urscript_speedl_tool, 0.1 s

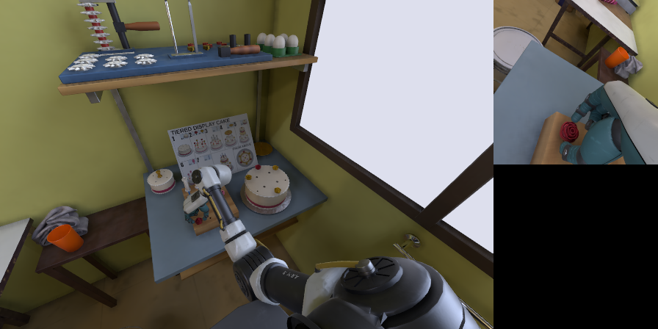R -191 629 406, 1 100 -1, -95 0 -30, 18, tips 15 23 124, 15 69 126, 6 43 74, -10 40 66, -22 40 60. Base. Head -32 40. Camera 699, 0 65 76, 100 0 0

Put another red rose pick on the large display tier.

speedl(in_tool([0.000, -0.003, 0.004, 0.00, 0.00, 0.00]), a=5)
rq_move(222)
set_thumb([0.000, 0.009, 0.000])
set_index([0.000, -0.019, 0.000])
set_middle([0.000, 0.000, 0.000])
set_ring([0.000, 0.000, 0.000])
set_little([0.000, 0.000, 0.000])
set_base([0.000, 0.000, 0.00])
set_head([0.00, 0.00])
